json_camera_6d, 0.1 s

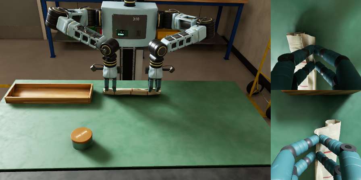R -122 -7 1171, -4 83 56, -4 -56 83, 0, tips 19 -1 129, 19 11 132, -19 6 132, -19 -7 131. L 91 -4 1182, -4 83 56, 4 56 -83, 0, tips 19 2 131, 19 -7 132, -19 -8 132, -19 4 132. Base. Camera 706, 4 -83 -56
{"right": {"position": [-0.122, -0.007, 1.171], "rotation": [-0.999, -0.011, -0.053, -0.037, -0.563, 0.826], "gripper": 0.000, "thumb": [0.019, -0.001, 0.129], "index": [0.019, 0.011, 0.132], "middle": [-0.019, 0.006, 0.132], "ring": [-0.019, -0.007, 0.131]}, "left": {"position": [0.091, -0.004, 1.182], "rotation": [0.998, 0.013, 0.055, 0.038, 0.561, -0.827], "gripper": 0.000, "thumb": [0.019, 0.002, 0.131], "index": [0.019, -0.007, 0.132], "middle": [-0.019, -0.008, 0.132], "ring": [-0.019, 0.004, 0.132]}, "base": [0.000, 0.000, 0.000]}

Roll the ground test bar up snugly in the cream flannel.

{"right": {"position": [-0.122, 0.012, 1.166], "rotation": [-0.999, -0.012, -0.052, -0.037, -0.557, 0.830], "gripper": 0.000, "thumb": [0.019, 0.027, 0.108], "index": [0.019, -0.035, 0.093], "middle": [-0.019, -0.038, 0.090], "ring": [-0.019, 0.036, 0.092]}, "left": {"position": [0.091, 0.015, 1.176], "rotation": [0.998, 0.013, 0.056, 0.040, 0.555, -0.831], "gripper": 0.000, "thumb": [0.019, -0.029, 0.108], "index": [0.019, 0.039, 0.090], "middle": [-0.019, 0.038, 0.091], "ring": [-0.019, -0.039, 0.090]}, "base": [0.000, 0.000, 0.000]}
